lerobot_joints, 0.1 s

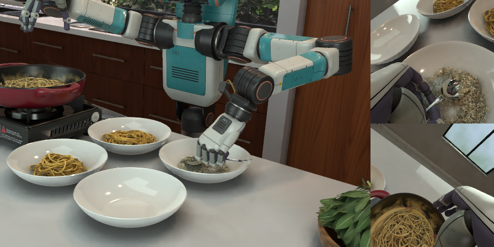R joints 114 37 -72 97 73 -103 65, 560 -130 306, 0 0 -100, 99 -17 0, 93, tips 15 -10 122, 21 103 119, 4 105 123, -13 105 119, -28 101 98. L joints 120 78 -122 99 103 -56 6, 496 379 31, -25 -15 -96, -94 25 21, 0, tips 18 -32 104, 20 -49 107, 6 -30 90, -9 -33 100, -18 -32 71. Torso joints 353. Camera 1412 922 490, -78 -53 -32, -58 81 5
{"right_j1.pos": 113.6, "right_j2.pos": 36.5, "right_j3.pos": -72.0, "right_j4.pos": 97.4, "right_j5.pos": 73.3, "right_j6.pos": -103.4, "right_j7.pos": 64.7, "right_grip.pos": 100, "right_thumb_x.pos": 14.8, "right_thumb_y.pos": -9.7, "right_thumb_z.pos": 122.0, "right_index_x.pos": 21.3, "right_index_y.pos": 103.4, "right_index_z.pos": 119.1, "right_middle_x.pos": 3.9, "right_middle_y.pos": 105.1, "right_middle_z.pos": 122.9, "right_ring_x.pos": -12.5, "right_ring_y.pos": 105.4, "right_ring_z.pos": 119.5, "right_little_x.pos": -28.4, "right_little_y.pos": 101.5, "right_little_z.pos": 98.4, "left_j1.pos": 120.1, "left_j2.pos": 77.6, "left_j3.pos": -121.9, "left_j4.pos": 99.0, "left_j5.pos": 103.2, "left_j6.pos": -56.2, "left_j7.pos": 6.4, "left_grip.pos": 0, "left_thumb_x.pos": 18.0, "left_thumb_y.pos": -32.0, "left_thumb_z.pos": 104.4, "left_index_x.pos": 20.4, "left_index_y.pos": -49.3, "left_index_z.pos": 107.4, "left_middle_x.pos": 6.2, "left_middle_y.pos": -30.3, "left_middle_z.pos": 89.9, "left_ring_x.pos": -8.8, "left_ring_y.pos": -32.8, "left_ring_z.pos": 100.4, "left_little_x.pos": -18.2, "left_little_y.pos": -32.0, "left_little_z.pos": 71.0, "t1.pos": 352.6}

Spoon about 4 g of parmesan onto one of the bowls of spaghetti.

{"right_j1.pos": 113.6, "right_j2.pos": 36.5, "right_j3.pos": -72.0, "right_j4.pos": 97.4, "right_j5.pos": 73.3, "right_j6.pos": -103.4, "right_j7.pos": 64.7, "right_grip.pos": 100, "right_thumb_x.pos": 14.8, "right_thumb_y.pos": -9.7, "right_thumb_z.pos": 122.0, "right_index_x.pos": 21.3, "right_index_y.pos": 103.4, "right_index_z.pos": 119.1, "right_middle_x.pos": 3.9, "right_middle_y.pos": 105.1, "right_middle_z.pos": 122.9, "right_ring_x.pos": -12.6, "right_ring_y.pos": 105.3, "right_ring_z.pos": 119.5, "right_little_x.pos": -28.4, "right_little_y.pos": 101.5, "right_little_z.pos": 98.4, "left_j1.pos": 118.8, "left_j2.pos": 74.0, "left_j3.pos": -121.0, "left_j4.pos": 92.8, "left_j5.pos": 110.7, "left_j6.pos": -62.3, "left_j7.pos": 5.9, "left_grip.pos": 0, "left_thumb_x.pos": 17.4, "left_thumb_y.pos": -32.8, "left_thumb_z.pos": 103.7, "left_index_x.pos": 21.0, "left_index_y.pos": -45.6, "left_index_z.pos": 105.8, "left_middle_x.pos": 5.4, "left_middle_y.pos": -34.1, "left_middle_z.pos": 96.6, "left_ring_x.pos": -7.9, "left_ring_y.pos": -29.1, "left_ring_z.pos": 95.4, "left_little_x.pos": -18.2, "left_little_y.pos": -32.1, "left_little_z.pos": 71.1, "t1.pos": 352.7}
